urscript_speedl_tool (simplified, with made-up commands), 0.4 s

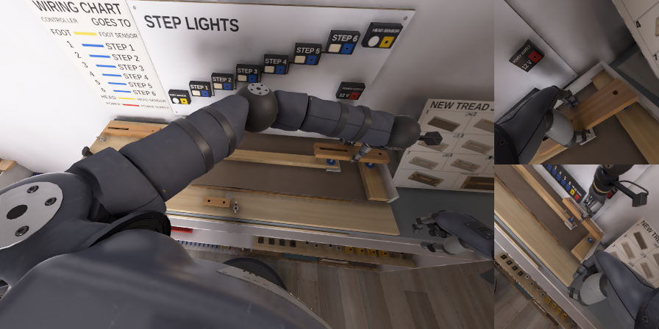R 433 476 103, 0 100 0, -12 0 99, 8, tips 15 30 125, 15 63 126, 6 43 74, -10 40 66, -21 39 59. L 348 480 375, 0 100 0, -11 0 -99, 47, tips 15 -17 124, 24 -78 126, 6 -78 125, -10 -43 56, -22 -42 51. Base. Head 26 56. Camera 1469, 0 83 56, 100 0 0

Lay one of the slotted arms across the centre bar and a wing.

right: speedl(in_tool([0.000, 0.000, 0.000, 0.00, 0.00, 0.00]), a=5)
right: rq_move(233)
right: set_thumb([0.000, 0.000, 0.000])
right: set_index([0.000, 0.000, 0.000])
right: set_middle([0.000, 0.000, 0.000])
right: set_ring([0.000, 0.000, 0.000])
right: set_little([0.000, 0.000, 0.000])
left: speedl(in_tool([0.001, 0.003, 0.021, 0.00, 0.03, 0.00]), a=5)
left: rq_move(170)
left: set_thumb([0.000, 0.000, 0.000])
left: set_index([0.000, 0.000, 0.000])
left: set_middle([0.000, 0.000, 0.000])
left: set_ring([0.000, 0.000, 0.000])
left: set_little([0.000, 0.000, 0.000])
set_base([0.000, 0.000, 0.000])
set_head([0.00, 0.00])
